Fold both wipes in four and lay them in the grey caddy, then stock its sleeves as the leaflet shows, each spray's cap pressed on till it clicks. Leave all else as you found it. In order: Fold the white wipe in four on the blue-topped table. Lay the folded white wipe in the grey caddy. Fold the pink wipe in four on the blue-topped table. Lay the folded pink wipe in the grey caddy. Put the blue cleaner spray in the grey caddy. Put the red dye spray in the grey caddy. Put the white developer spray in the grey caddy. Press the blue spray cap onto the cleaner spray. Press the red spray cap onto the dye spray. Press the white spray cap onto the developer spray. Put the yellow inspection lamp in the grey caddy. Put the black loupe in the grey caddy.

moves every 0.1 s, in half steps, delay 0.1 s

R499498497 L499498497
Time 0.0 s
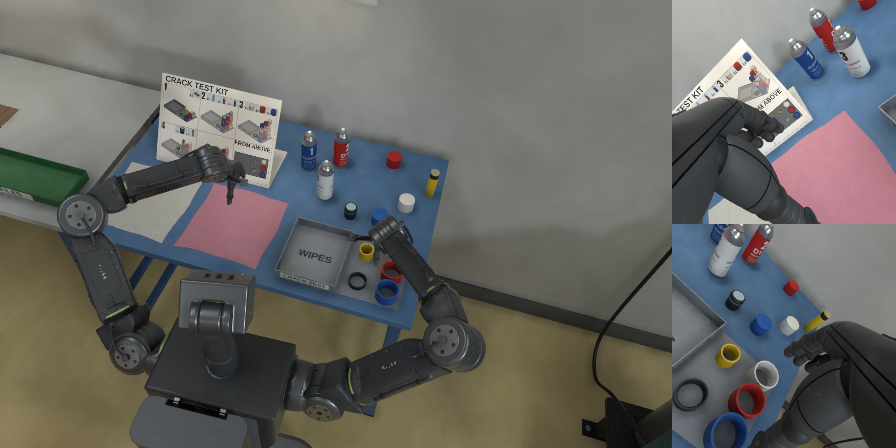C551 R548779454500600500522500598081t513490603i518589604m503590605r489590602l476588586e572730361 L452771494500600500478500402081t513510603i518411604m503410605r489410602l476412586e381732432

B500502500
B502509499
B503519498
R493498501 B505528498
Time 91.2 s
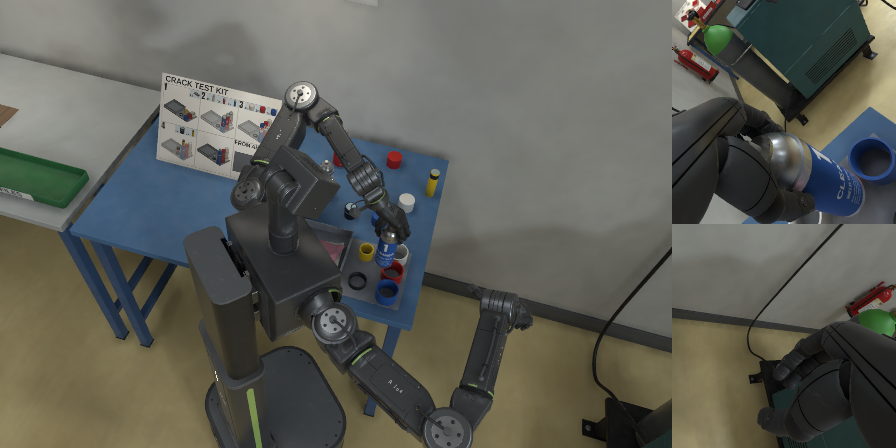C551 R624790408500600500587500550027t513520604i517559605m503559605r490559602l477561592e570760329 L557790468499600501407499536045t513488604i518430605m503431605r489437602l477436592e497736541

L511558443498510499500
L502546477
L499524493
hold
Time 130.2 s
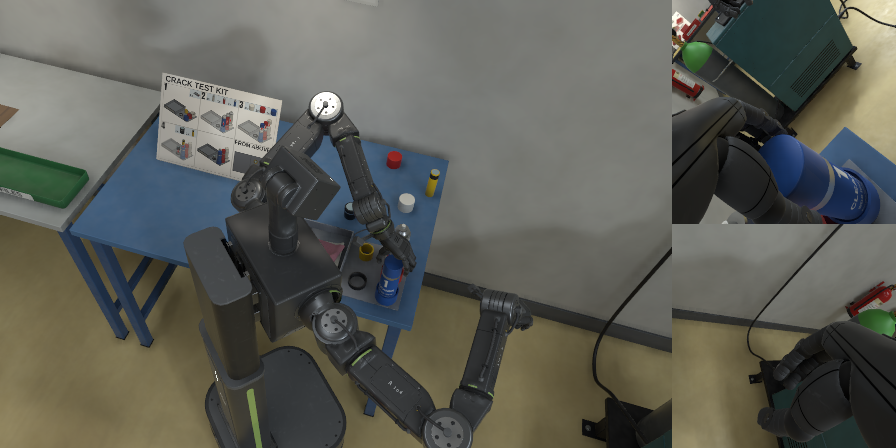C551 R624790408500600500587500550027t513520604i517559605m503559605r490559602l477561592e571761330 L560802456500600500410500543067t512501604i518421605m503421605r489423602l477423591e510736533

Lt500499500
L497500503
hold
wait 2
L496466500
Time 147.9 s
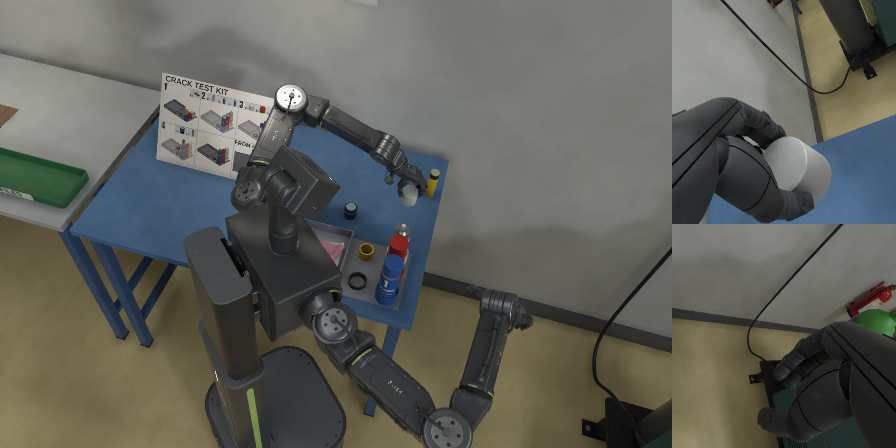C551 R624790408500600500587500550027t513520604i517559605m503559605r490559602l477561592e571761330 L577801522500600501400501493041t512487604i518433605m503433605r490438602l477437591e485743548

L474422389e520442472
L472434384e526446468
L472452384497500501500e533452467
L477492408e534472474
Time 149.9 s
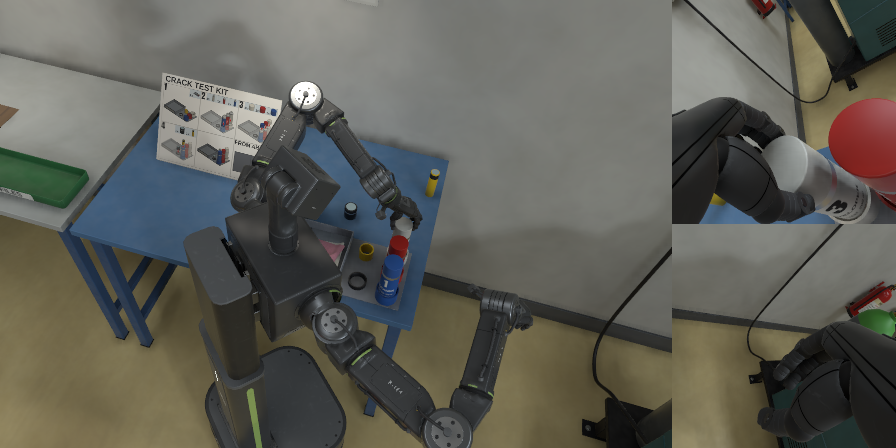C551 R624790408500600500587500550027t513520604i517559605m503559605r490559602l477561592e571761329 L570801489501600500400501493044t512489605i517432605m503432605r489440602l477437591e496735541

Li500521496m501511498r500503499
hold
hold
hold
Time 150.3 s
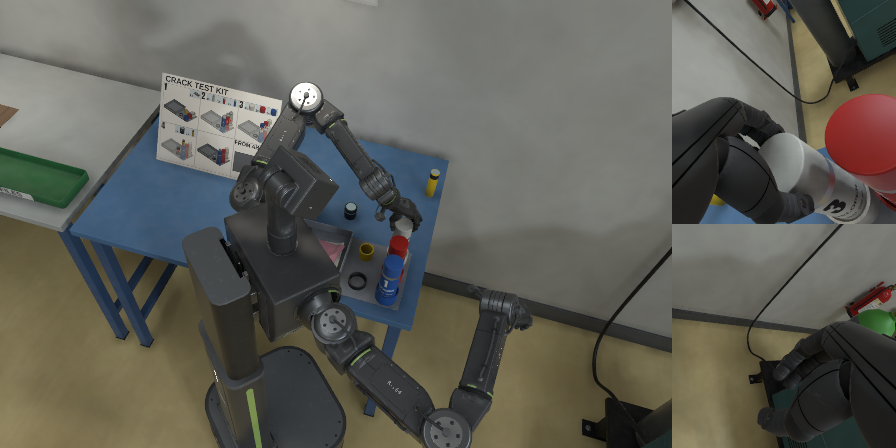C551 R624790408500600500587500550027t513520604i517559605m503559605r490559602l477561592e571761330 L570802490501600500400501492045t512489604i518431605m503431605r489439602l477437591e497736542

L496516500
L496510500t503473494i499516498m500509499
L498504499t501491499i500506500m500503500r500501500
L498498499t500501500i500499500m500499500r500499500l500499500
Lt500501500i500499500r500498500l500498500
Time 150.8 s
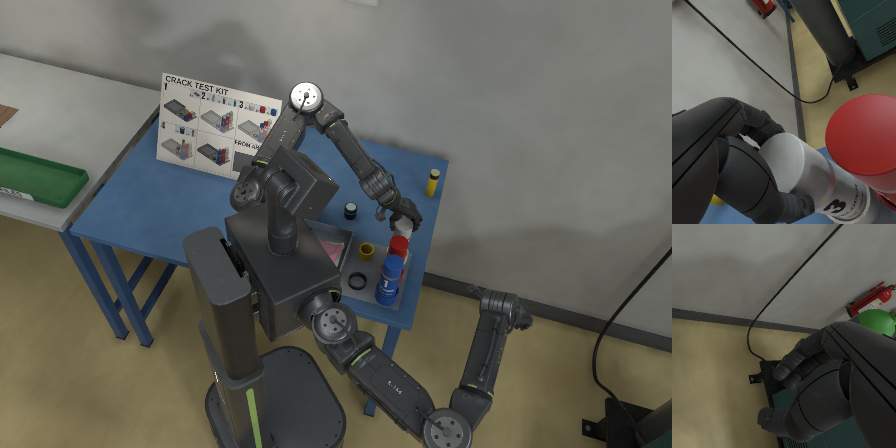C551 R624790408500600500587500550027t513520604i517559605m503559605r490559602l477561592e571761330 L570802490501600500400501492046t512490604i518431605m503431605r489439601l477437591e496736541

Lt500501500i500498500m500498500r500498500l500497500
Lt500501500i500498500m500498500r500497500l500497500
Lt500505500i500495500m500494500r500493500l500493500
L497498501t501510500i500491500m500490500r500486501l500486499
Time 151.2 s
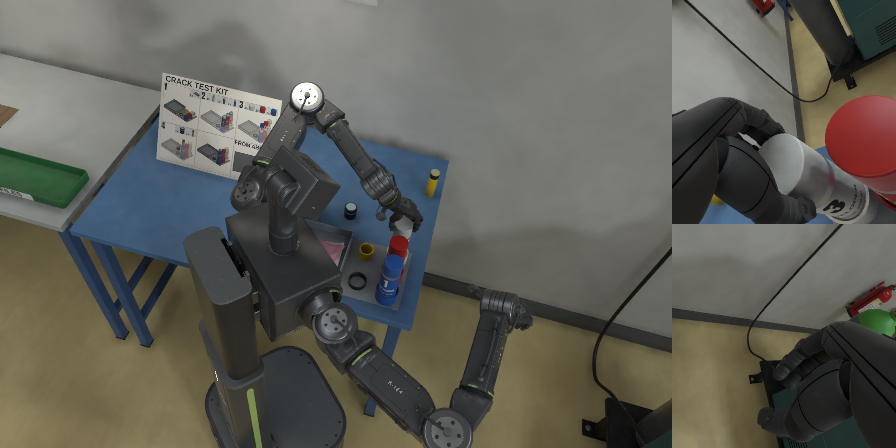C551 R624790408500600500587500550027t513520604i517559605m503559605r490559602l477561592e571761330 L570802489500600500400500492052t512492604i518428605m503428605r489436602l476433591e497736541

L497498501t501507500i500494500m500493500l500489499
Li499499500m500498500r501492500
Lt500499500
Lt500499500
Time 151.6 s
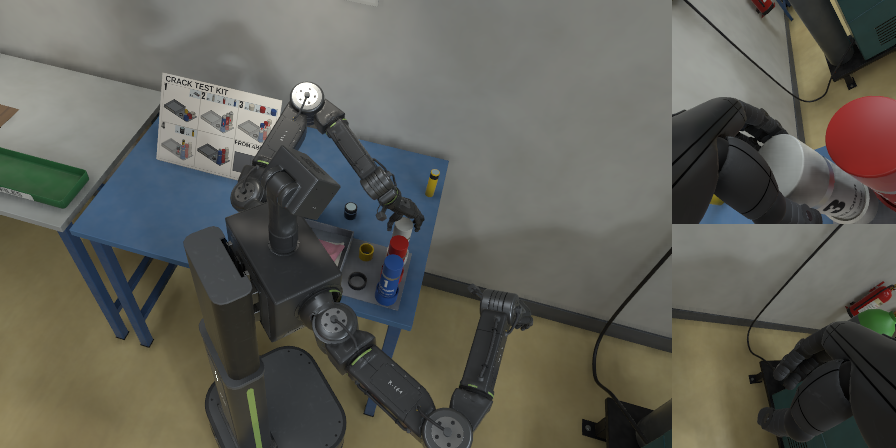C551 R624790408500600500587500550027t513520604i517559605m503559605r490559602l477561592e571761329 L570802489500600500400500493066t513500604i518422605m503421605r489423602l476421590e496736541

L497482501
L497452501
L504434515t500493500i500505500m500506500r500505500l501504501
L517438543i500510500m500511500
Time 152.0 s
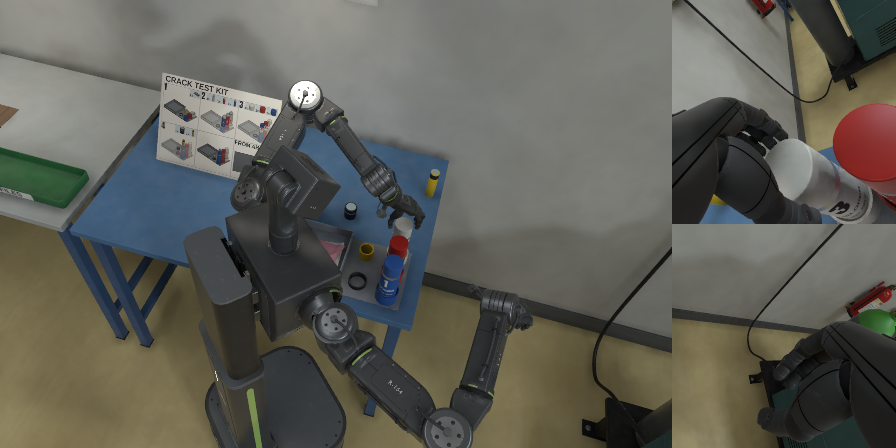C551 R624790408500600500587500550027t513520604i517559605m503559605r490559602l477561592e571761329 L570798490500600500400500492064t513499604i517423606m503422605r490422602l476421590e496735541

L532464574t500494500i500504500m500505500r500505500l500504501e473500510
L543492597t500495500i500504500m500505500r500505500l500506500e480516515
L550514611t500494500m500501500r500505500e491528515
L552524617t501484499i500508500m500504500l500503500e500534515
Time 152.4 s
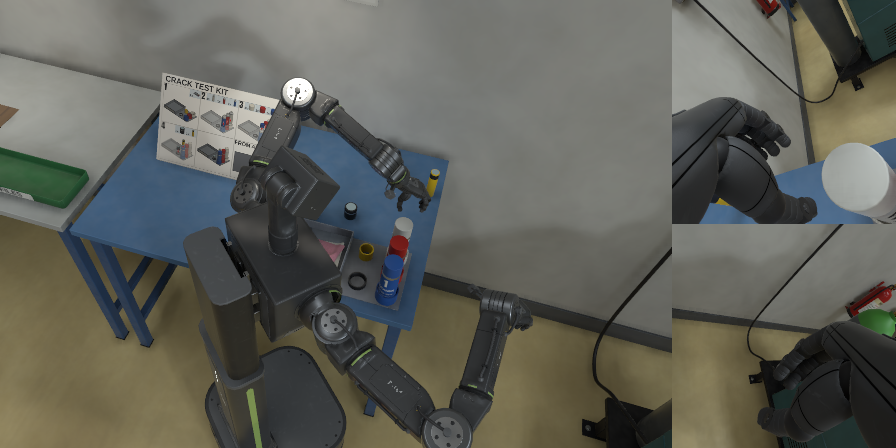C551 R624790408500600500587500550027t513520604i517559605m503559605r490559602l477561592e571761330 L576792502500600499400500493048t513491604i517430606m503430605r490429602l477429592e491734543

L552526617t500498500i500501500m500501500
L552526617t500503500
L552526617
L552526617
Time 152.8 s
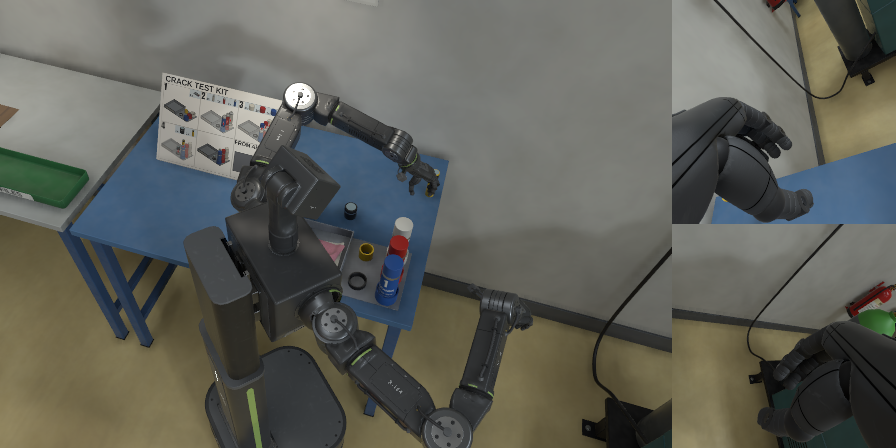C551 R624790408500600500587500550027t513520604i517559605m503559605r490559602l477561592e571761329 L586796522499600499400499493042t513487604i517433606m503432605r490432602l477430592e491740545

L552526617
L552526617
L552526617e553544485
L553526615
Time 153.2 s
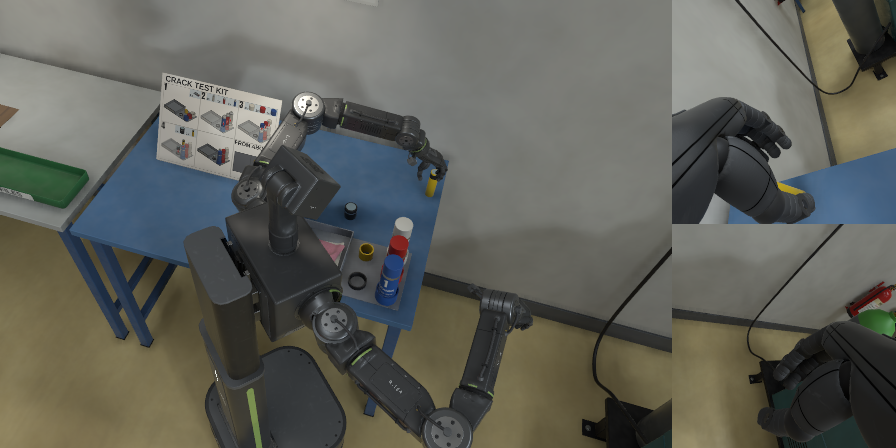C551 R624790408500600500587500550027t513520604i517559605m503559605r490559602l477561592e570761329 L595801542499600499400499493044t513488604i517432606m503432605r490432602l477430592e497747545

L548530601
L536540579
L521538549
L509526524
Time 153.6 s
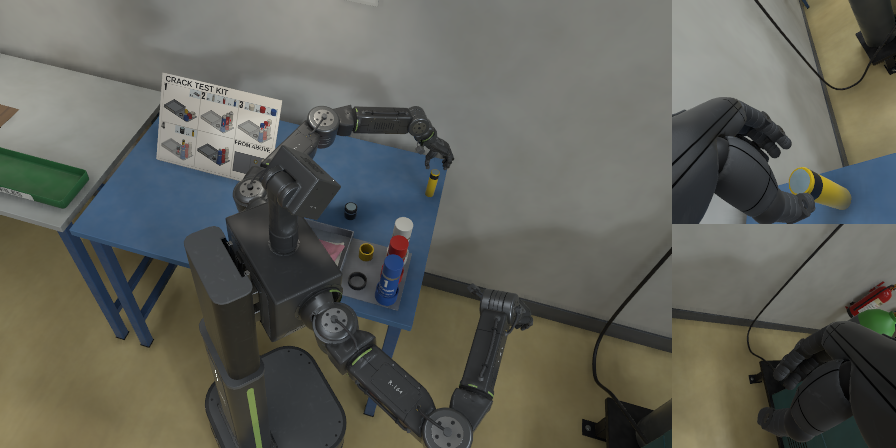C551 R624790408500600500587500550027t513520604i517559605m503559605r490559602l477561592e570761329 L603807559499600499400499493044t513488604i517432606m503432605r490432602l477430592e507756541

hold
hold
hold
hold
